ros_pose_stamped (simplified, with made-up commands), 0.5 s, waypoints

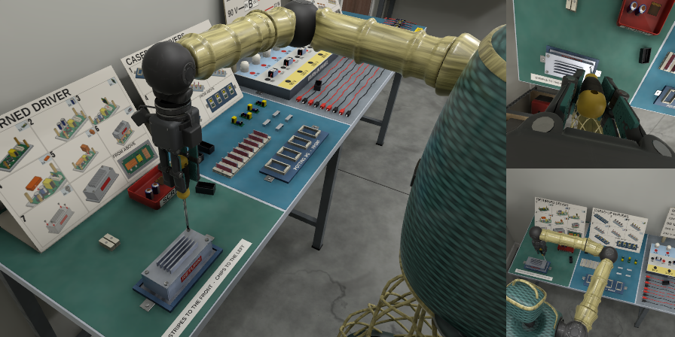R 612 176 214, 0 0 -100, -6 -100 0, 31. Base. Camera 197 647 726, 37 -69 -62, -87 -49 3
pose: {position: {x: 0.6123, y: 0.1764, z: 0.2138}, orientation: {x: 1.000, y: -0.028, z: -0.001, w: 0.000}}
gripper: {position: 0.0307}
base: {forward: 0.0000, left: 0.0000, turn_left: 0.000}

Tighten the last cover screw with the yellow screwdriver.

pose: {position: {x: 0.6139, y: 0.1769, z: 0.2115}, orientation: {x: 0.852, y: -0.523, z: -0.001, w: -0.002}}
gripper: {position: 0.0255}
